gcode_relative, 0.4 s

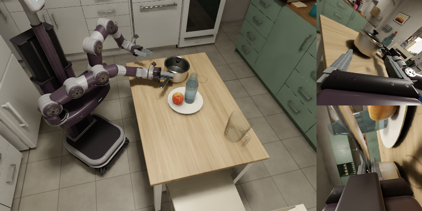R 491 419 97, 91 41 -3, -3 -2 -100, 17. L 232 527 104, 100 6 -8, 9 -89 44, 94. Camera 933 -468 1004, -33 54 -78, 85 53 1

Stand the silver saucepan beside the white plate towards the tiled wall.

T1 G91 G1 X-4.6 Y-0.4 Z-8.4 A-0.5 B-1.2 C0.0 S0.0
